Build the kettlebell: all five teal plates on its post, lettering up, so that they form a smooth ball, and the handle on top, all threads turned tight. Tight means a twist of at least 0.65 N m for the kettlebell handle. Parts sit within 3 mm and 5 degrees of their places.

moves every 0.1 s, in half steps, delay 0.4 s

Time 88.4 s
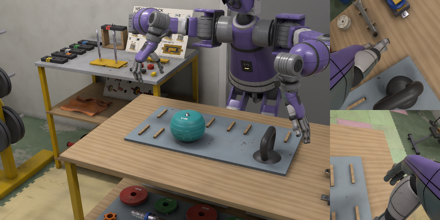C526 R483660657522597503411522460080t515499624i521594625m504595625r488595621e467626735 L592676565453586522422448536026t560398575i526363603m504351606r482357599e647626618

Lt501502501m500508496r500511497
Lr500507497
L498502501
R500500500500494503500 L491514505r500502498
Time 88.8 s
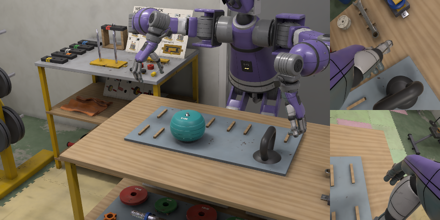C526 R483660657522597503411522460080t515499624i521594625m504595625r488595621e467626735 L592676565453586522422448536000t564403579i523417606m505411613r487413610e647626618

R500500500498488504500 L481528508
R502500499496480508500 L472542513
R502500499495474509500 L466550515
R503500500495470512500 L464554517e483516496
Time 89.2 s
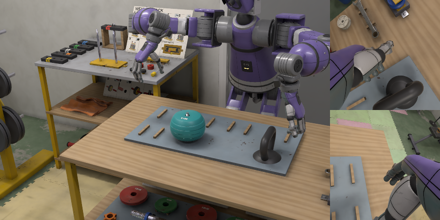C526 R483660657522597503411521460080t515499624i521594625m504595625r488595621e467626735 L592676565453586522422448536000t565405580i523420605m505415611r487422606e647626618

R503500500493468514500 L464552517
R501500502492468512500 L466544515
R501500502492466512500 L466536515
R501500502492466512500 L470516514
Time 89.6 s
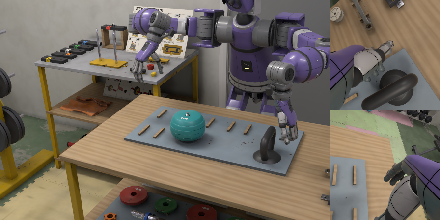C526 R482660657516599503417515446080t515499624i521594625m504595625r488595621e467626737 L586685568453586522422448536000t565405580i523420605m505415611r487422606e645629617

R501500502491466510500 L472496513
R503500503488466510500 L475484510
R501500502488468510500 L479480509
R501500502489468509500 L485480507
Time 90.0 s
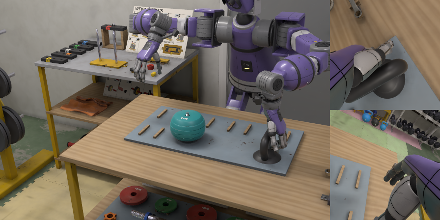C526 R482660657505600500433503426080t515499624i521594625m504595625r488595621e467628744 L579694571454586522422448536000t565405580i523420605m505415611r487422606e640633616

R500500503488468507500 L494480505t499500501
R500500503487466506500 L498476501
R500500503487468506500 L497466503t499500501
R501500504487470506500 L486450509497504500500
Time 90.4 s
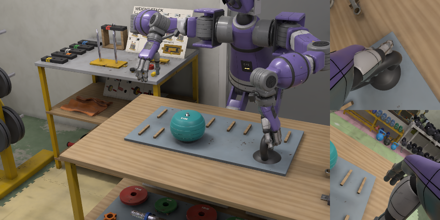C526 R483660657499600493450494413080t515499624i521594625m504595625r488595621e468630750 L575690573453586522422448536000t565404579i523420605m505415611r487422606e638632616

R499500506488474505500 L473440520497510497500i499503499r500504499e484466503
R499500506490480503500 L453438531497516497500i499504498e467462501
R498500504493488501500 L441442539499520496500r501505498
R500500503497494500500 L435444544499522496500i500505498r501505498
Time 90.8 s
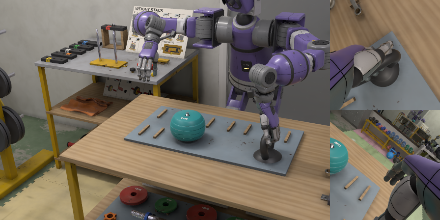C526 R483660657496599484472484405080t515499624i521594625m504595625r488595621e470632758 L574687573452585523423447536000t564404580i524417606m505415611r486419607e638631616

R500500500 L432442546499522496500i500505498
L433442545499522496500t500500499r501505498
R501500502 L433442545499522496500i499504497
L435444546497522497500r500504498
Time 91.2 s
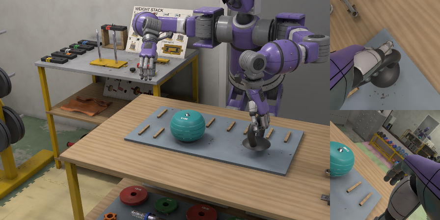C526 R483660657497597478485477404080t515499624i521594625m504595625r488595621e471632764 L564676580455585528428447545000t564404580i523417606m505415611r487420607e634625616

L433446548497522497500i499504497e436466517
L432452549497524497500i500504498r500504498e431464521
L432460546497522497500
L430472547497522497500t500499501r501504498
